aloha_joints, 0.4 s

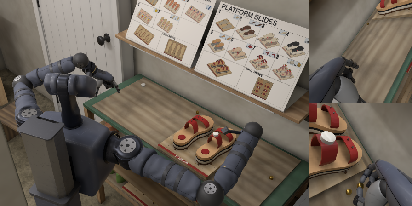R joints 109 105 -95 94 101 -69 -24, 400 -590 863, 0 0 -100, 98 21 0, 4, tips 18 33 106, 18 59 108, 7 43 68, -10 41 61, -21 40 55. L joints 85 48 -64 114 86 -76 16, 492 110 921, 0 0 -100, -64 77 0, 72, tips 15 12 123, 15 -105 123, 6 -43 74, -10 -41 66, -22 -39 60. Torso joints 511. Base. Camera -837 -717 1991, 74 32 -59, 39 -92 -1
[1.480, 0.830, -1.111, 1.992, 1.499, -1.332, 0.281, 0.75, 0.015, 0.012, 0.123, 0.015, -0.105, 0.123, 0.006, -0.043, 0.074, -0.010, -0.041, 0.066, -0.022, -0.039, 0.060, 1.898, 1.833, -1.659, 1.648, 1.754, -1.206, -0.422, 0.04, 0.018, 0.033, 0.106, 0.018, 0.059, 0.108, 0.007, 0.043, 0.068, -0.010, 0.041, 0.061, -0.021, 0.040, 0.055, 0.511, 0.000, 0.000, 0.000]

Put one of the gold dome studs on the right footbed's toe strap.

[1.480, 0.830, -1.111, 1.993, 1.499, -1.332, 0.282, 0.75, 0.015, 0.013, 0.123, 0.015, -0.105, 0.123, 0.006, -0.044, 0.074, -0.010, -0.041, 0.066, -0.021, -0.039, 0.060, 1.882, 1.740, -1.511, 1.851, 1.531, -1.290, 0.136, 0.00, 0.018, 0.035, 0.105, 0.019, 0.054, 0.106, 0.007, 0.044, 0.067, -0.010, 0.041, 0.060, -0.021, 0.040, 0.054, 0.511, 0.000, 0.000, 0.000]
